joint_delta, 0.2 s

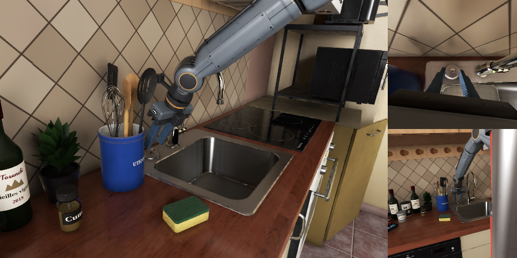R joints -37 47 82 -24 22 -143, 732 460 213, 49 18 -85, 34 -94 0, 44. Torso joints 609. Camera 7 725 527, 82 -46 -32, -47 -88 6

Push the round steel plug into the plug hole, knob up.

R506530476499491498497
